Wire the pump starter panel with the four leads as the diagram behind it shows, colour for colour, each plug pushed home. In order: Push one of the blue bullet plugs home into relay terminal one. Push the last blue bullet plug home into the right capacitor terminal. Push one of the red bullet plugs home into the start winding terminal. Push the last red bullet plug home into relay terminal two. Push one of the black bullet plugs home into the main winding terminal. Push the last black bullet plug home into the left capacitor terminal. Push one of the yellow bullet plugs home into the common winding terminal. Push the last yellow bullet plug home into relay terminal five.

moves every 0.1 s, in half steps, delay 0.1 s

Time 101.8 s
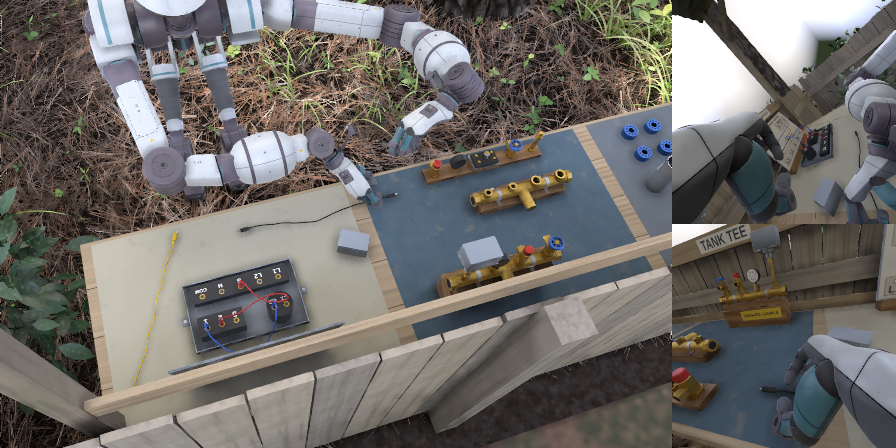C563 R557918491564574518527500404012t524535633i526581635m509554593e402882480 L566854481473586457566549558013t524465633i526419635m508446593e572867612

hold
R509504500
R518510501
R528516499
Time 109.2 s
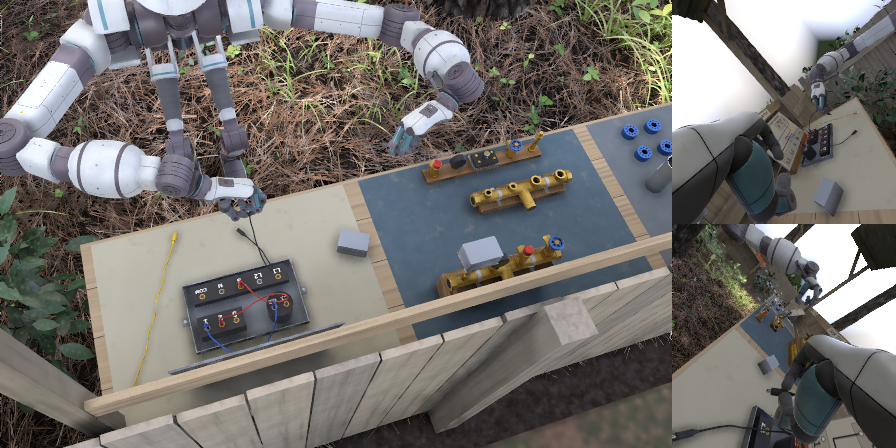C563 R461880440536587467591475533000t524543633i527568636m509556578e309850473 L566855481473587457566549558013t524465633i526419635m508446593e572867612

R441536396461468496500e475570509
R449550398459468495500e484570507
R455558400456470496500
R462574408461474496500
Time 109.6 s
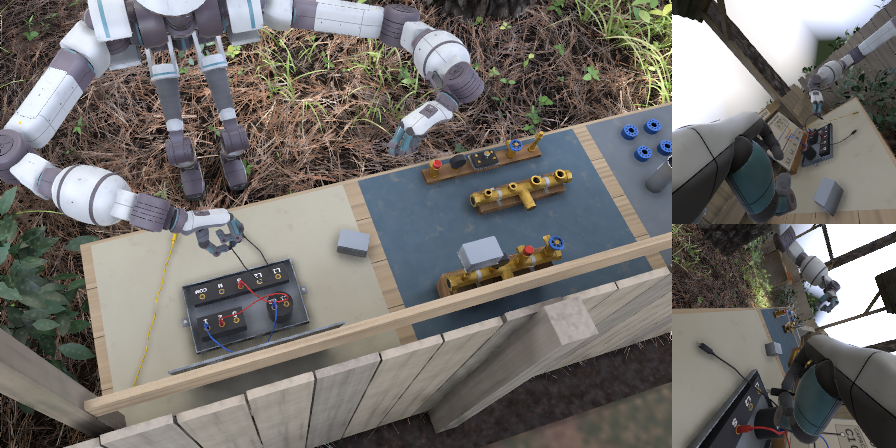C563 R450889419548575454580485558000t524543633i527568636m509556578e305864475 L566854481473586457566549558013t524465633i526419635m508446593e572867612

R471580417467480498500
R480574441480490498500e511548501
R490556465e506526501
R494532485
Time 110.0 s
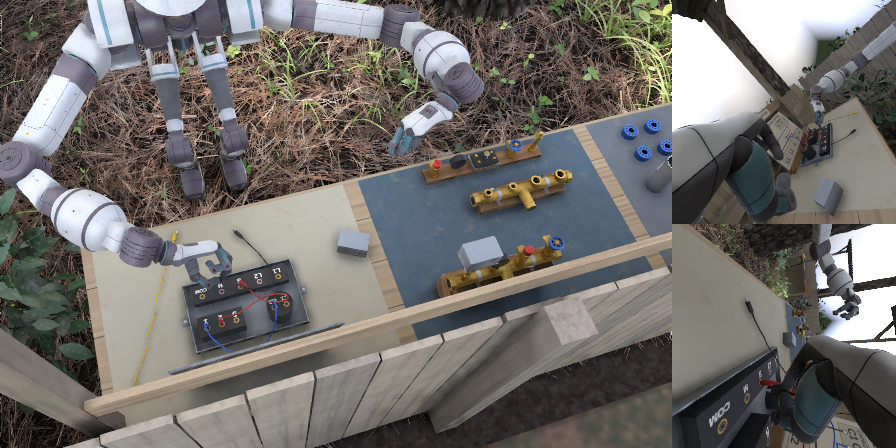C563 R446903405554566448574493567000t524543633i527568636m509556578e307876476 L566854481473587458566549558013t524465633i526419635m508446593e572867612

R497514496t501506498i501494497
Rt501504499i501496498
R500500500m500500501
Rt501504498
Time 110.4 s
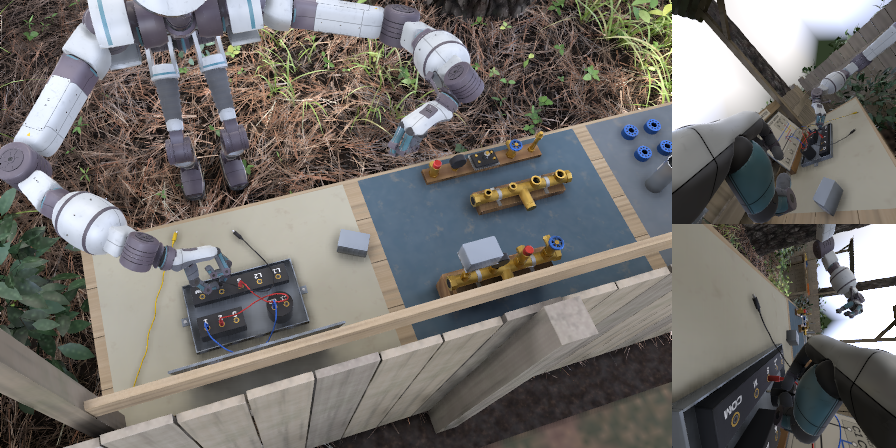C563 R446905404553566447574493567000t525543634i528568636m509556578e307876476 L566854481473586457566549558013t524465633i526419635m508446593e572867612

hold
hold
hold
R500514500489500499500
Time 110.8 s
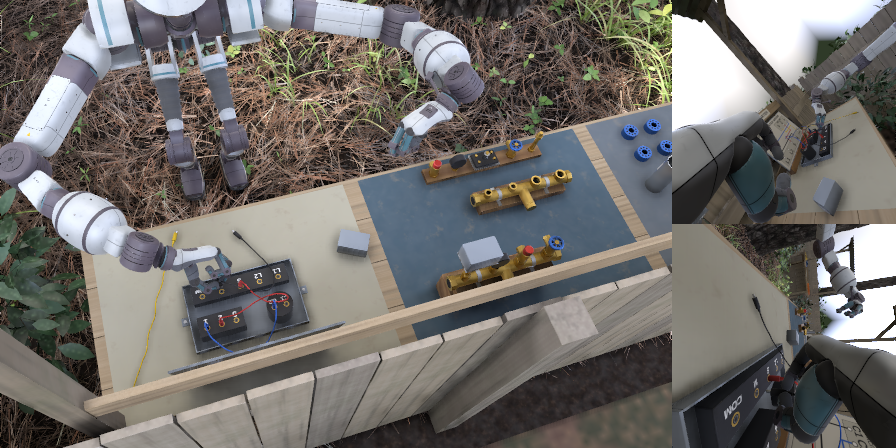C563 R446905404553566447574493567000t525543634i528568636m509556579e307876476 L566854481473586457566549558013t524465633i526419635m508446593e572867612

R498526499481500494500
R498526499484500496500
R498514499
R503506499498500499500
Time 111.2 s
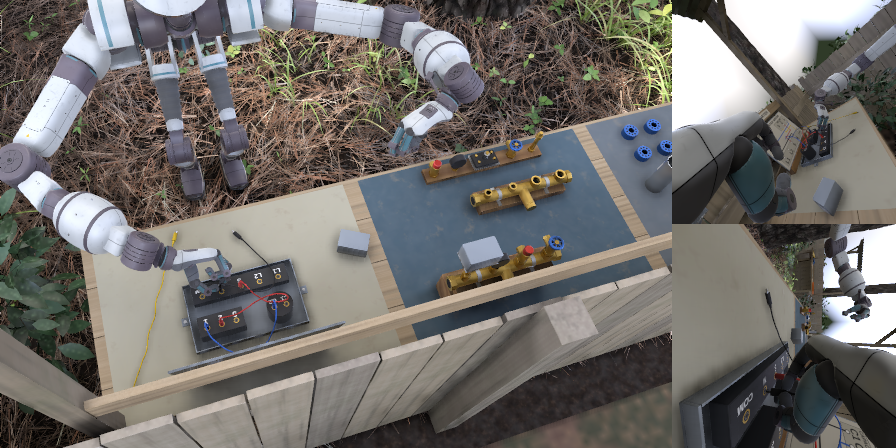C563 R445908404555560441574498567000t525543634i528568636m509556579e305880477 L566854481473587457566549558013t524465633i526419635m508446593e572867612

R502510501
R500508500
R500508500m500500501
R500508500
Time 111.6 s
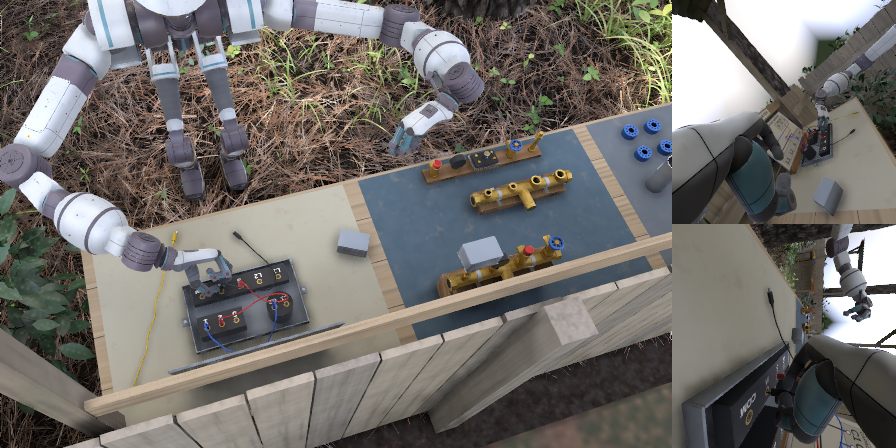C563 R446910404555559441574498567000t525543633i528568636m509556579e305881478 L566854481473586457566549558013t524465633i526419635m508446593e572867612

Rt501505498i501494497
Rt501506497m500500499
Rt502507497i501493496
Rt502508497i501492496
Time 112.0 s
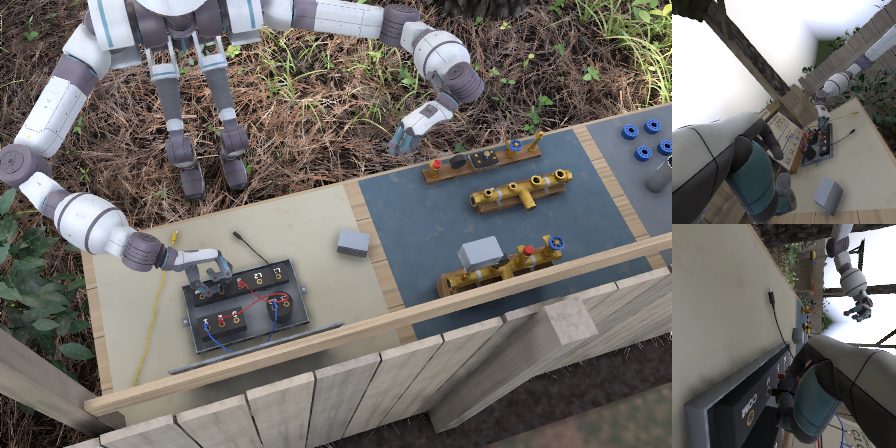C563 R446910404555559441574498567000t524543633i527568636m509556579e305881478 L566854481473586457566549558013t524465633i526419635m508446593e572867612

Rt502509496i502491495
hold
hold
R499498497505500496500
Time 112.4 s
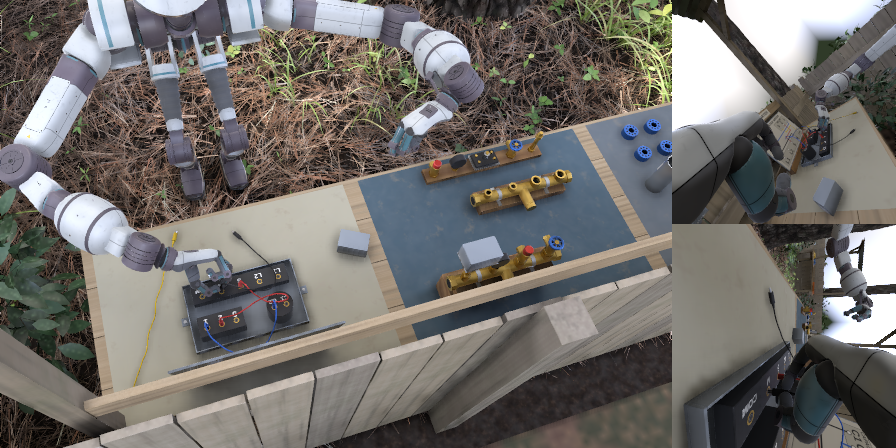C563 R446910404555559441574498567000t525543633i528568636m509556579e305881478 L566854481473586457566549558013t524465633i526419635m508446593e572867612

R497492496509500491500
R499494497509500491500t502507497i501492495
R500500500t501505498i500495497
R502506501t501504499
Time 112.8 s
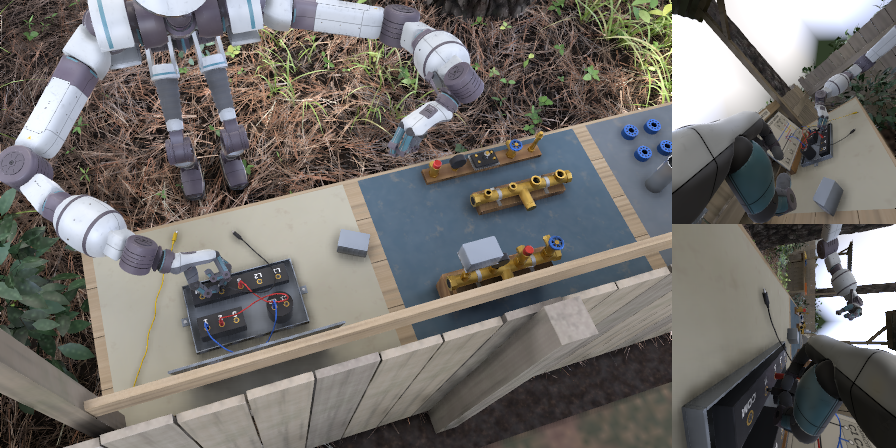C563 R446910404558560444574491567000t525543633i528568636m509556579e305884478 L566854481473587457566549558013t524465633i526419635m508446593e572867612

R500508500i500496498
R500510500m500500501e500496500
R500510500t501505498i501495497
R500508500t501506498i501494497m501500500
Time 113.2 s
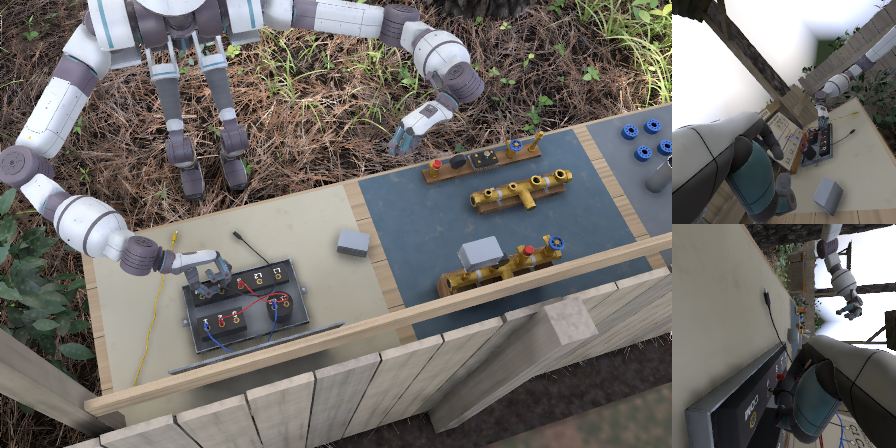C563 R446911404558560444574491567000t525543633i527568636m509556579e305883478 L566854481473586457566549558013t524465633i526419635m508446593e572867612

Rt501507497i501493496m500500499
hold
R500504500t502508496i502492495
Ri502491495
hold
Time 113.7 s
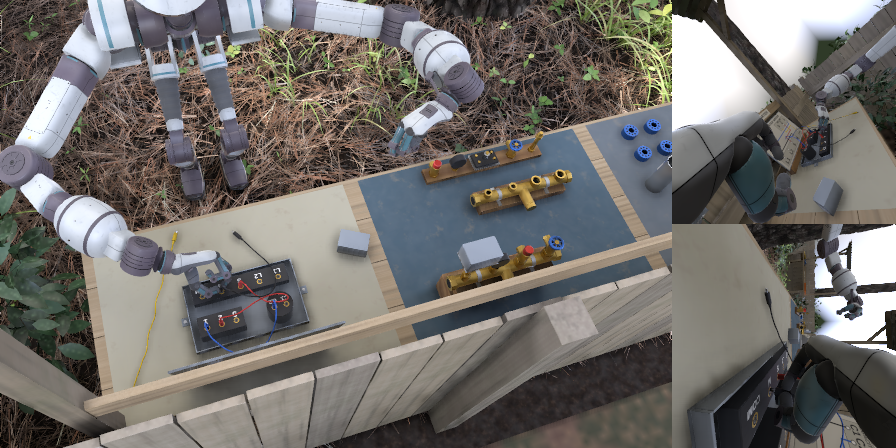C563 R446911404557560444574491567000t525543633i528568636m509556579e305884478 L566854481473586457566549558013t524465633i526419635m508446593e572867612

hold
hold
hold
hold
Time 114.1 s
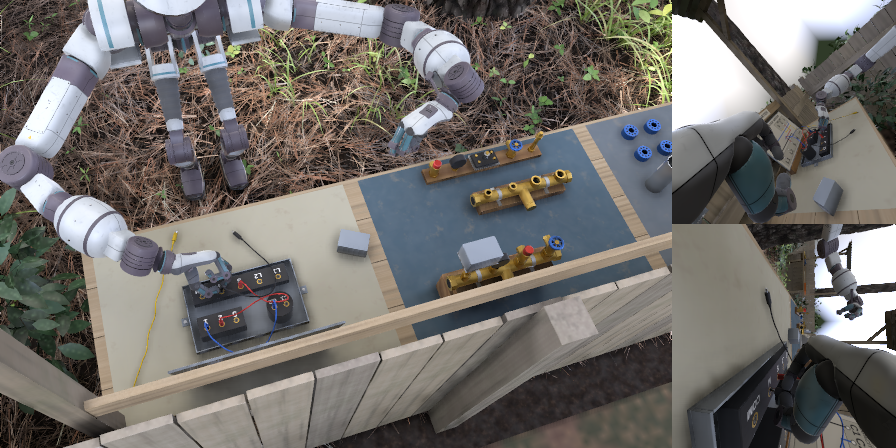C563 R446911404557560444574491567000t525543633i528568636m509556579e305884478 L566854481473586457566549558013t524465633i526419635m508446593e572867612

hold
R500498500495500502500
R499490502489500503500
R499486502484500505500t501507497i501492495
R499486502482500504500t501504499i501495497
R501492503485500503500i501496498
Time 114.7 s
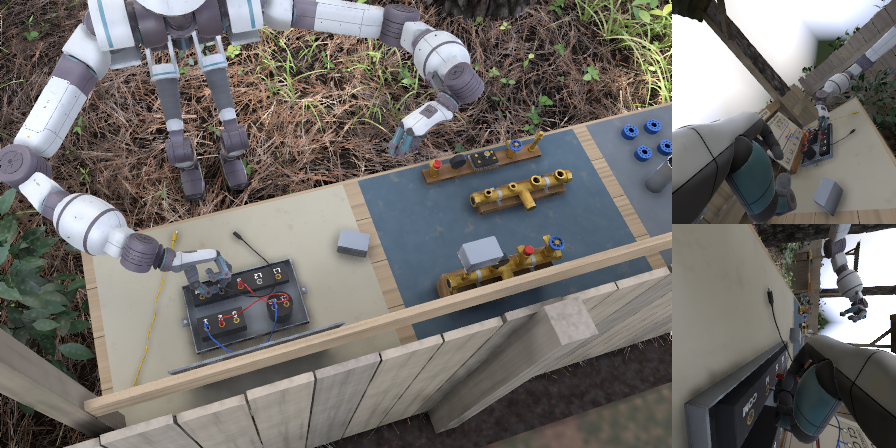C563 R446909404556556439574498567000t525543633i527568636m509556579e303881478 L566854481473586457566549558013t524465633i526419635m508446593e572867612

R499496502489500503500m500500501
R500498500493500501500i500496497
hold
hold
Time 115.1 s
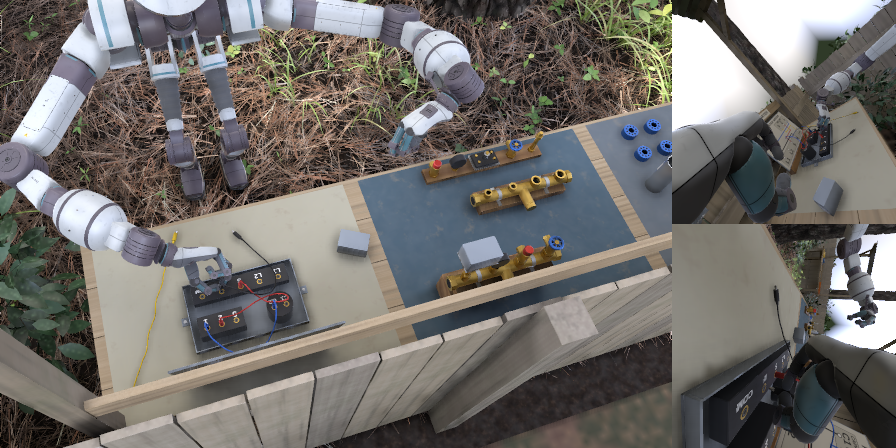C563 R446908404556552435574504567000t525543634i527568636m509556579e302881479 L566854481473586457566549558013t524465633i526419635m508446593e572867612

hold
R494504499
R489508499
R491510500
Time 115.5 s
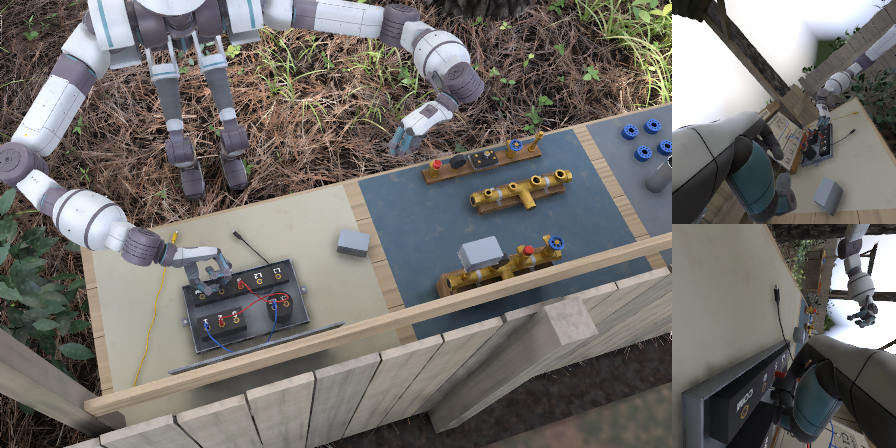C563 R445908404556552435574504567000t526543634i527568636m509556579e302881479 L567854481473586457566549558013t524465633i526419635m508446593e572867612

R497510501
R500510500
R500508500
R500508500
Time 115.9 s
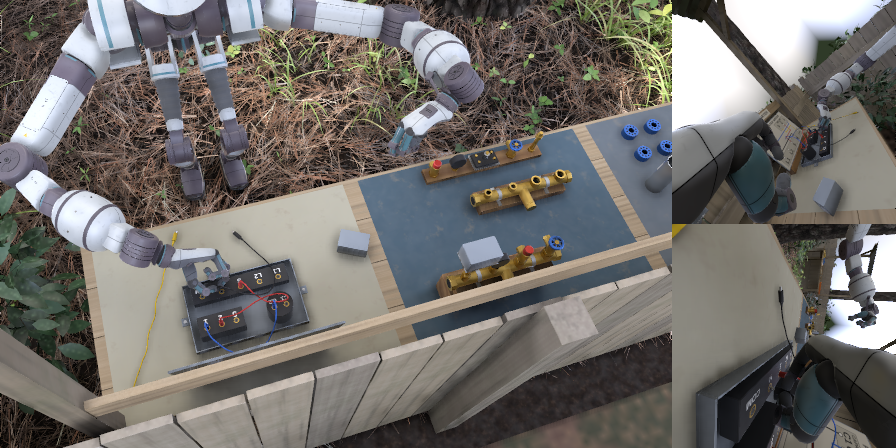C563 R444910404556552435574504567000t526543634i527568636m509556579e302883480 L566854481473586457566549558013t524465633i526419635m508446593e572867612

R500508500
Ri501495497
R500508500t501505498i501494497
Rt501506498i501493497
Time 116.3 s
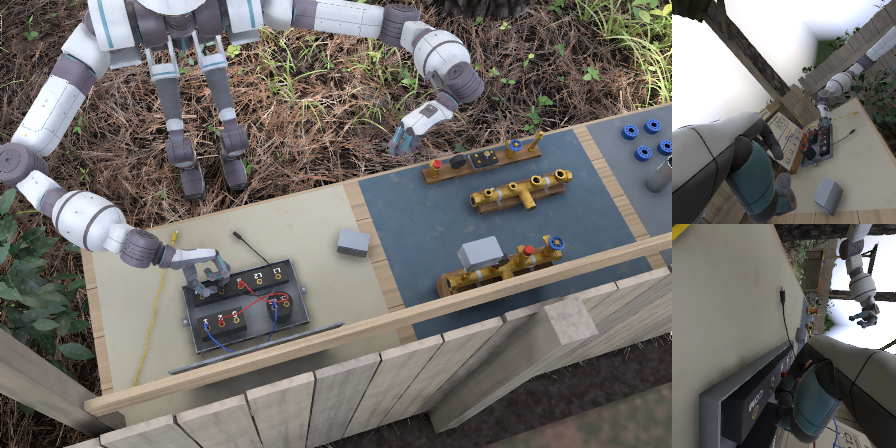C563 R444911404556552435574504567000t525543633i527568636m509556579e302883480 L566854481473586457566549558013t524465633i526419635m508446593e572867612

Rt501506497i501493496m500500499
Rt502507497i502492495
Rt502508497i502491495
R500502500
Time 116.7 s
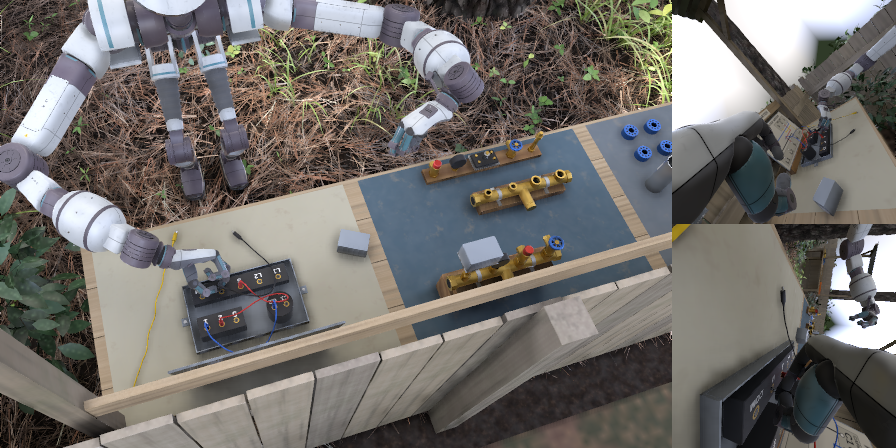C563 R444911404556552435574504567000t525543633i528568636m509556579e302883480 L566854481473586457566549558013t524465633i526419635m508446593e572867612

R500492500e497488498
R500482500
R502480501t501507497i501492496
R501488503t500504498i500495497
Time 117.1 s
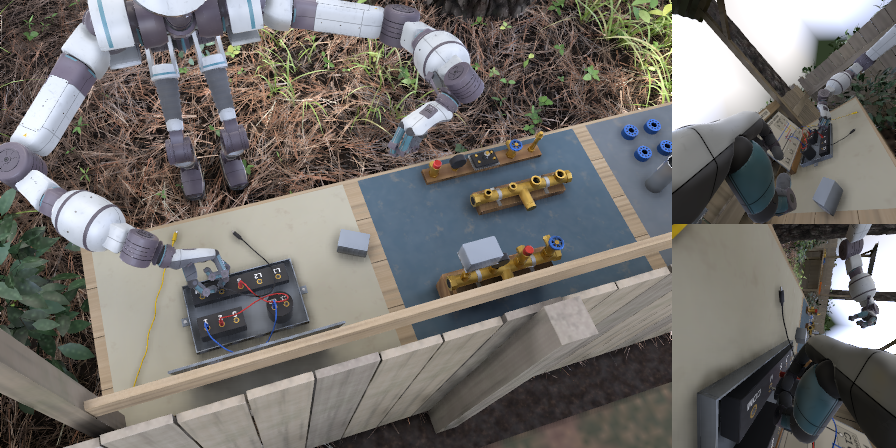C563 R444909404556552435574504567000t525543634i528568636m509556579e301881479 L566854481473587458566549558013t524465633i526419635m508446593e572867612

hold
Ri501496497m500500501
hold
hold
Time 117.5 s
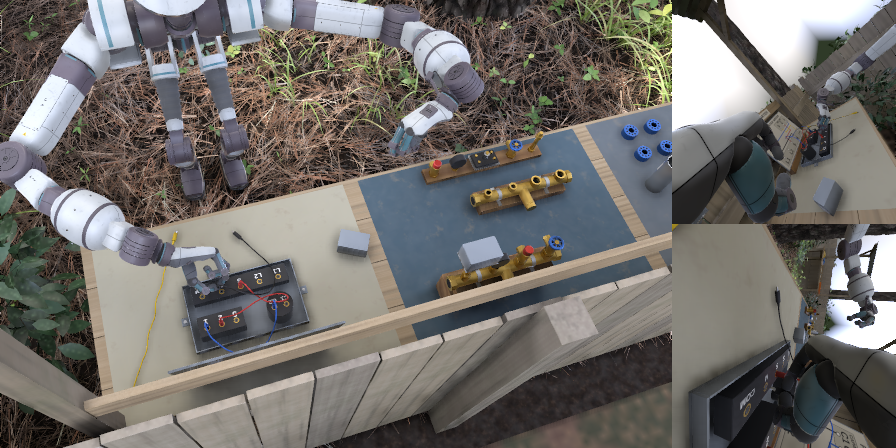C563 R444908404556552435574504567000t525543633i527568636m509556579e301881479 L566854481473586457566549558013t524465633i526419635m508446593e572867612

R504502497503500504500
R507504495506500506500
R513504493510500508500
R512508491512500511500
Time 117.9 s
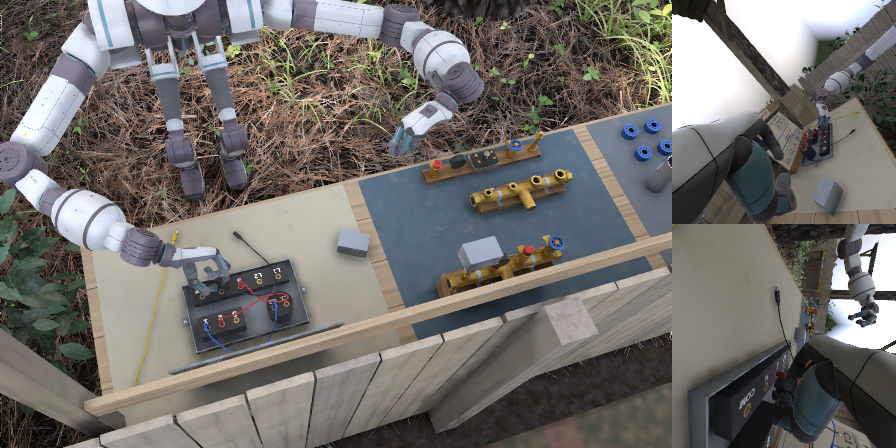C563 R445909403554555437574504567000t525543633i527568636m509556579e304879478 L566854481473587457566549558013t524465633i526419635m508446593e572867612

R511508492514500512500
R507506495512500511500
R504504497510500510500t501503499
R503502499508500507500
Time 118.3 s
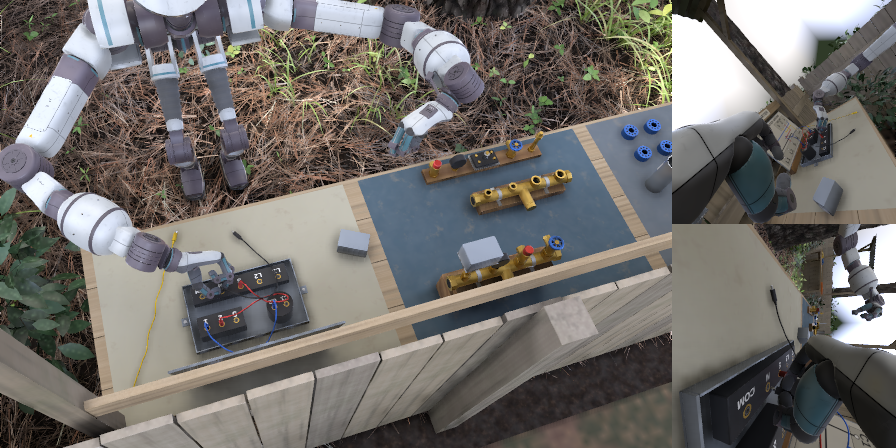C563 R447911402550564442574504568000t525543633i527568636m509556579e310877475 L566854481473587458566549558013t524465633i526419635m508446593e572867612

hold
hold
R498500499499500502500
hold
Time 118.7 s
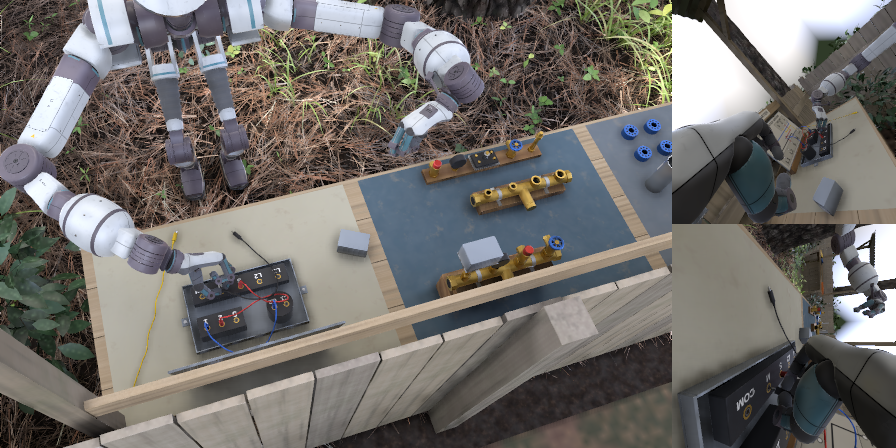C563 R447911402548567444574504568000t526543633i527568636m509556579e311876474 L566854481473586457566549558013t524465633i526419635m508446593e572867612

hold
hold
R504502497
R506504497
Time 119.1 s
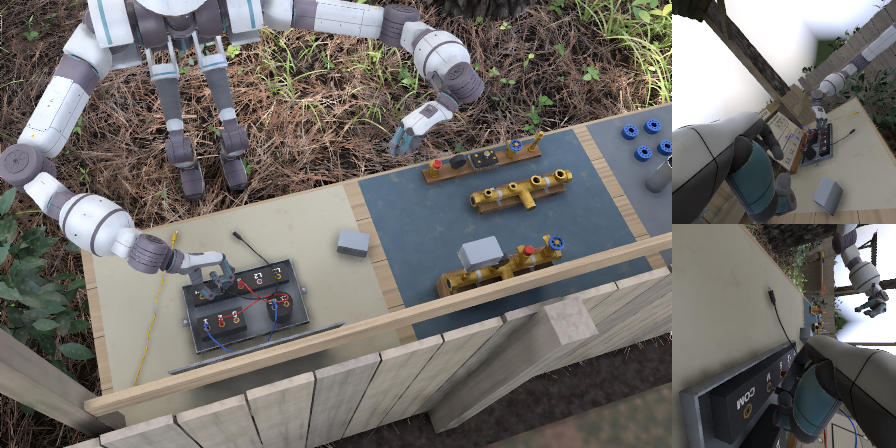C563 R447911402548567443574505568000t526543633i527568636m509556579e311876474 L566854481473586457566549558013t524465633i526419635m508446593e572867612

R504506497
R500506500
R497506501
R499506502e497496501
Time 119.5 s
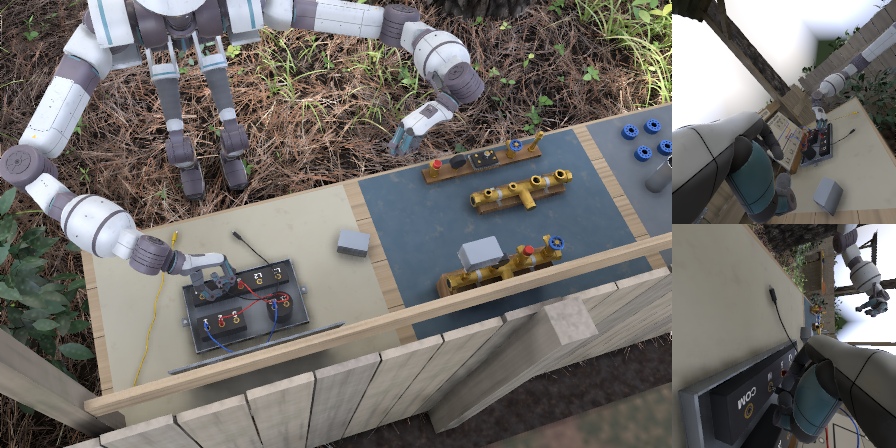C563 R448912402548567443574505568000t525543633i527568636m509556579e311876474 L566854481473586457566549558013t524465633i526419635m508446593e572867612

R499506502
Rt500504498i501495497
Rt500504499
Rt500504498
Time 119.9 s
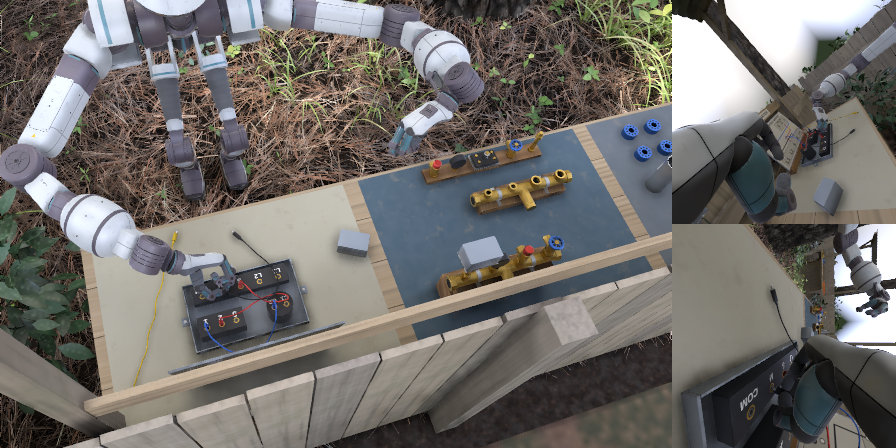C563 R447912402548567443574505568000t525543633i527568636m509556579e311876474 L566854481473586457566549558013t524465633i526419635m508446593e572867612

Rt500505498i501494497
Rt501506497i501493496m500500499
Rt501507497i502492495
R497502501t501508497i502491495
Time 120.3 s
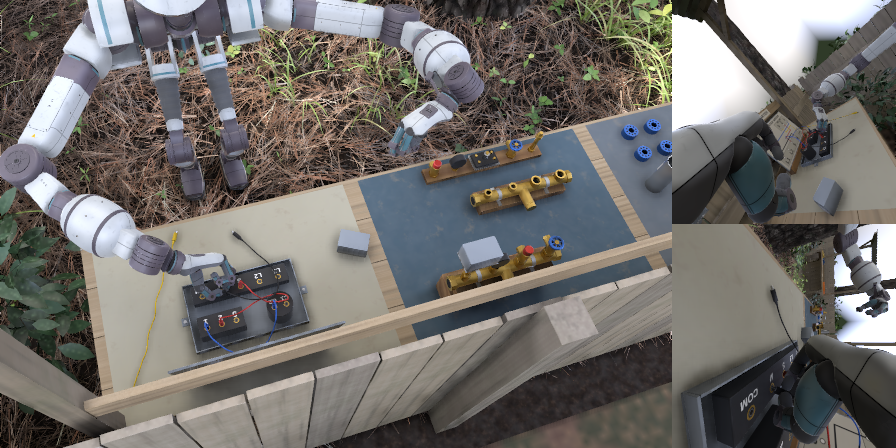C563 R447913402548567443574505568000t525543633i527568636m509556579e311876474 L566854481473586457566549558013t524465633i526419635m508446593e572867612

R496500503
R495500504
R493500505
R493500505
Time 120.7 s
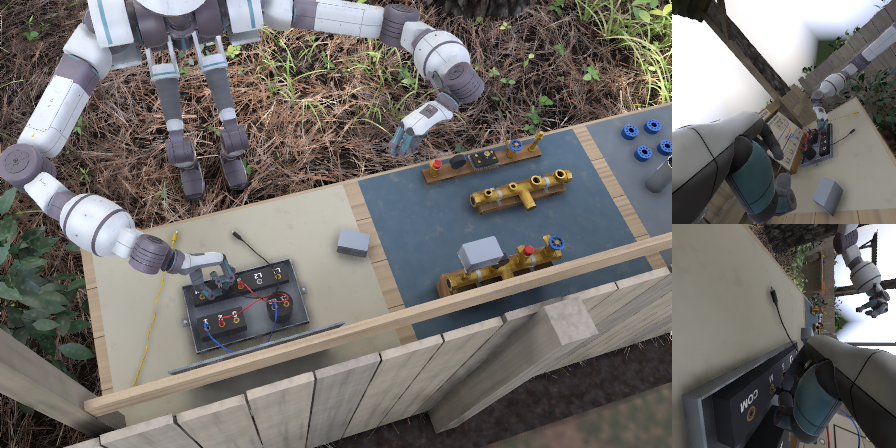C563 R447912403548567443574505568000t524543633i528568636m509556579e310876474 L567854481473586457566549558013t524465633i526419635m508446593e572867612

R493500505
R494500503
R494500503
R495502504
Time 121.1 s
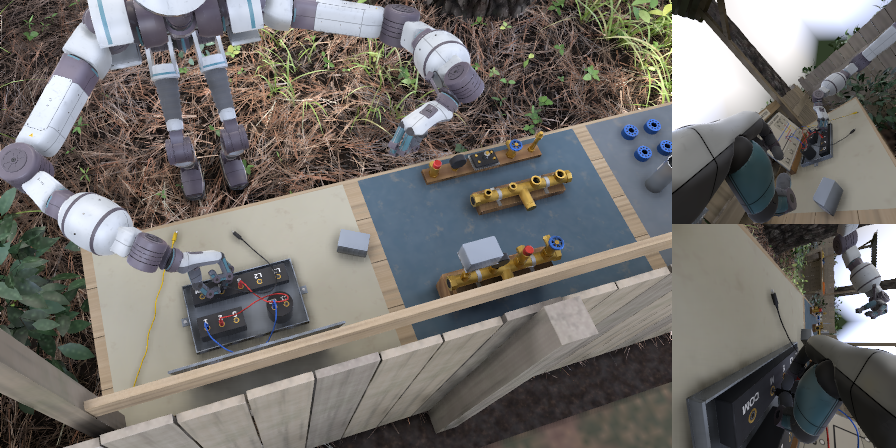C563 R446912404548567443574505568000t525543633i528568636m509556579e309876475 L567854481473586457566549558013t524465633i526419635m508446593e572867612

R495502504
hold
R497502501
hold
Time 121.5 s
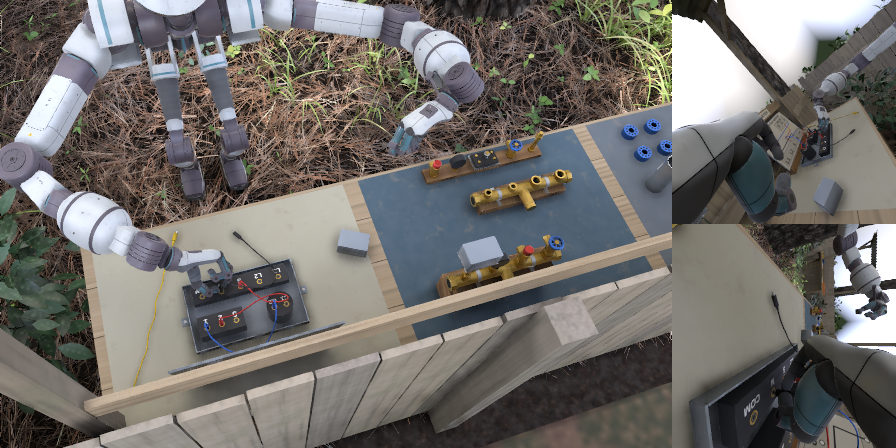C563 R445912404548567443574505568000t525543633i528568636m509556579e308876475 L566854481473586457566549558013t524465633i526419635m508446593e572867612

hold
hold
R497504498t503514493i503485490m500500501
R495508497t504523488i505477484m500500502
R495512497t504525485i506475481m500500501
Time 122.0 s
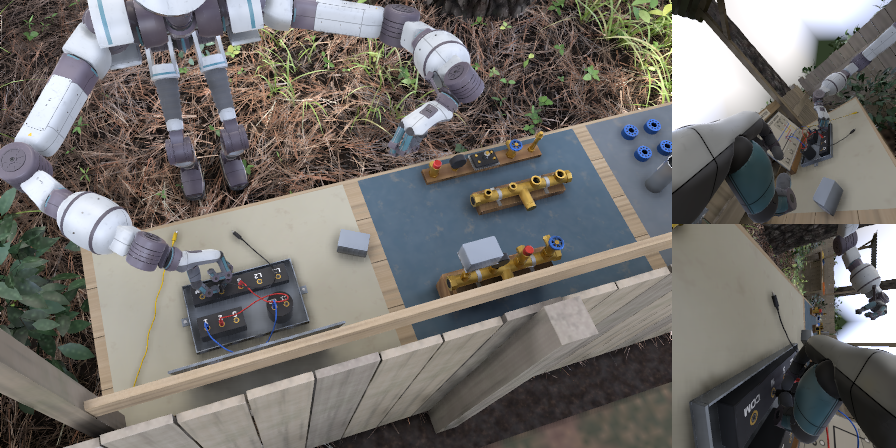C563 R445912404548567443574505568000t525543633i527568636m509556579e308876475 L566854481473586457566549558013t524465633i526419635m508446593e572867612

R495514497t504526485i506474481
R496516495m500500499
R496518495
R496518495
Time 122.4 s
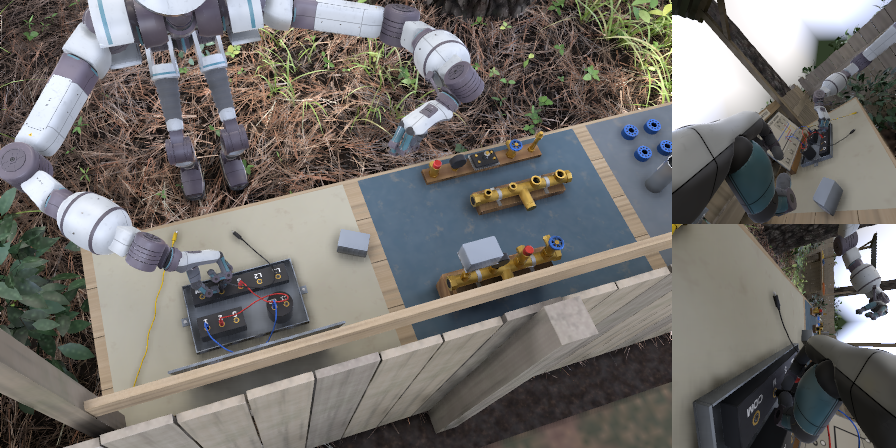C563 R445914404548567443573504568000t525544634i527569637m509556579e308877476 L567854481473586457566549558013t524465633i526419635m508446593e572867612

R495516497
hold
hold
hold
R497512498t502514493i503485491 L473512487504500500500
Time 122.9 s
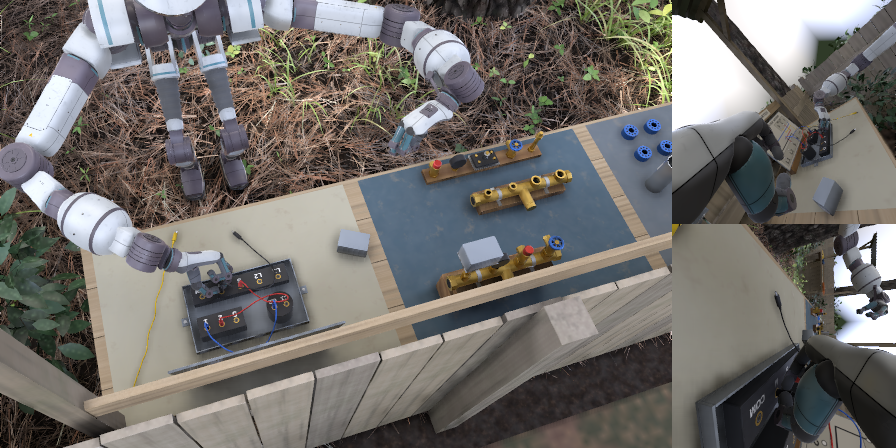C563 R445914404548567443574504568000t524544634i527569637m509556579e308877476 L567854481473586457566549558013t524465633i526419635m508446593e572867612

R498508499t500499500i500499500 L444524478508500502500
R498504499i499500500 L416536467512502502500
R500498500i499501500 L401540463514502503500e497512476
Rt500498500 L393544461516502504500e496514466
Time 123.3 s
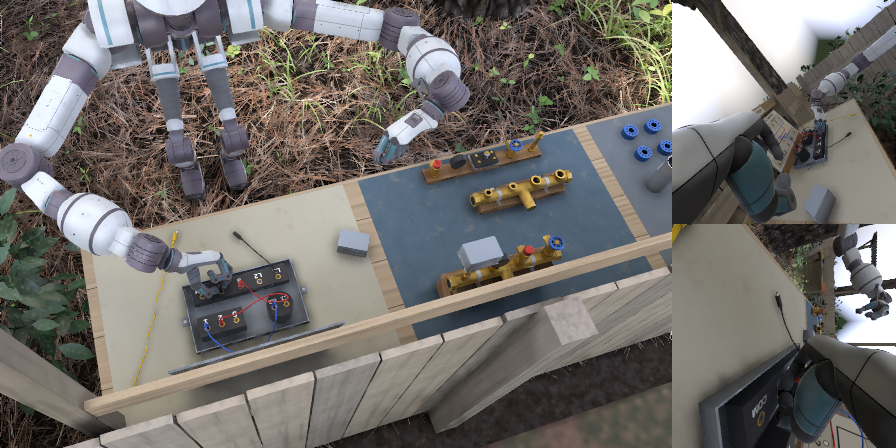C563 R445914404548567444574504567000t524543634i527570637m509556579e308877476 L551861475471589465565545561013t524465633i526419635m508446593e572869608

Rt500498500i500501499 L392546463518500505500e495516460
Rt500494500i499505499m500500501 L392548463518502505500e493518455
R498496503t500493500i499510499m500499506e496492500 L392548463517502507500
R482488520t500492500i499510499m500500507e476484507 L393550461519502506500
